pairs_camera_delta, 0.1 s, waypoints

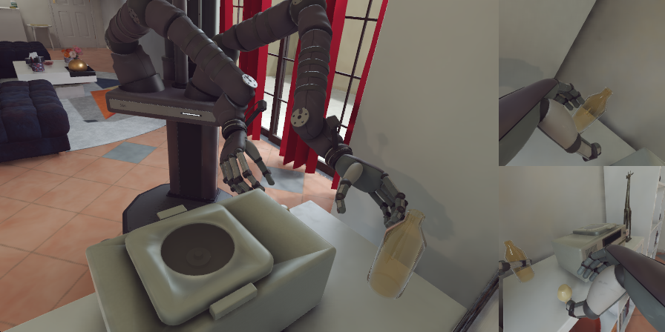R 35 43 669, 56 83 -6, -43 22 -88, 54, tips 15 7 140, 21 76 141, 4 77 140, -12 77 136, -27 80 121. L 229 90 558, -24 73 -64, -97 -18 16, 82, tips 15 6 140, 21 -90 141, 4 -90 141, -12 -91 136, -28 -94 121. Camera 447, 8 -87 -48

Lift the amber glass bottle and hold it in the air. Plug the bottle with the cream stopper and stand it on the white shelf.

R: position x=+1 y=+0 z=-1 grip=+1 thumb thumb_x=+0 thumb_y=+0 thumb_z=+0 index index_x=+0 index_y=+0 index_z=+0 middle middle_x=+0 middle_y=+0 middle_z=+0 ring ring_x=+0 ring_y=+0 ring_z=+0 | L: position x=+0 y=+1 z=+0 rotation rx=+0.3 ry=+0.1 rz=-0.2 grip=+1 thumb thumb_x=+0 thumb_y=+1 thumb_z=+1 index index_x=+0 index_y=-2 index_z=+0 middle middle_x=+0 middle_y=+1 middle_z=+0 ring ring_x=+0 ring_y=+0 ring_z=+0 little little_x=+0 little_y=+0 little_z=+0
